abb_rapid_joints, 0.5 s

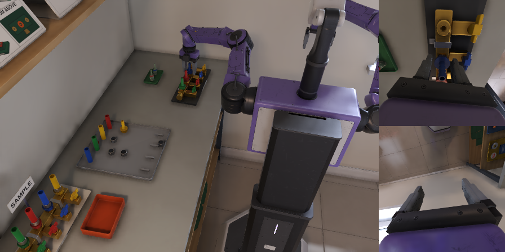R joints 135 10 54 68 106 107 -171, 544 -59 291, 0 0 -100, 0 100 0, 94. L joints 108 0 -64 70 89 -87 134, 529 544 74, 0 0 -100, -16 -99 0, 46. Torso joints 736. Base. Camera -910 156 1046, 71 19 -68, 26 -97 -1
T_ROB_R: MoveAbsJ [135.5,10.0,54.3,68.3,105.9,107.3,-171.3], vmax, fine, tool0;
T_ROB_R: g_MoveTo 94.0;
T_ROB_L: MoveAbsJ [107.9,-0.2,-63.5,70.0,88.5,-86.8,134.4], vmax, fine, tool0;
T_ROB_L: g_MoveTo 46.4;
Set_torso [736.1];
Set_base [0.0,0.0,0.0];

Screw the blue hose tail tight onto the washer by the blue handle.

T_ROB_L: MoveAbsJ [108.4,0.0,-63.0,70.0,87.9,-86.5,144.0], vmax, fine, tool0;
T_ROB_L: g_MoveTo 0.0;
Set_base [0.1,0.0,0.0];
